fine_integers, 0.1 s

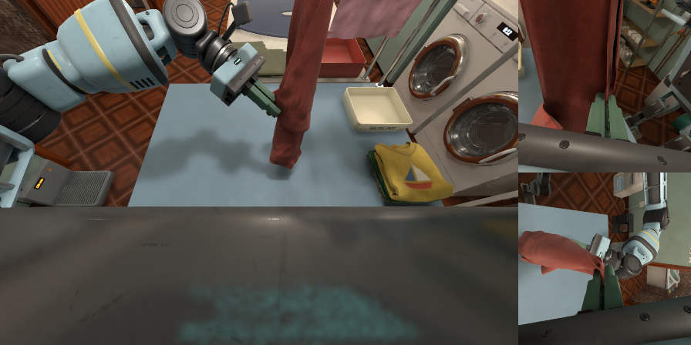R 486 -74 1267, -20 67 -71, -18 69 70, 3. L 444 -34 1058, -44 -77 -47, -87 50 0, 3. Base. Head 0 63. Camera 166 0 1316, 45 0 -89, 0 -100 0
48639,-7438,126717,3733,-27794,-11360,262,44430,-3359,105833,10609,-18412,6416,290,0,0,0,-7,11007

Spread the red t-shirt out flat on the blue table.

48635,-7441,126731,3750,-27794,-11363,0,44418,-3353,105839,10609,-18412,6433,478,22,-13,1,-5,11005
